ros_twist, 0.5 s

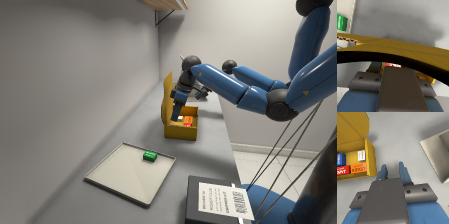R 491 -279 98, 67 0 -74, 0 -100 0, 34. L 585 -13 97, 26 -1 -97, -2 -100 0, 52. Base. Camera 502 624 423, 16 -89 -44, -98 -18 0

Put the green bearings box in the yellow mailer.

right_twist: {linear: {x: 0.000, y: 0.000, z: 0.000}, angular: {x: 0.00, y: 0.00, z: 0.00}}
right_gripper: {position: 0.034}
left_twist: {linear: {x: 0.003, y: 0.210, z: 0.029}, angular: {x: 0.00, y: 0.05, z: -0.14}}
left_gripper: {position: 0.055}
cmd_vel: {linear: {x: 0.000, y: 0.000}, angular: {z: 0.000}}
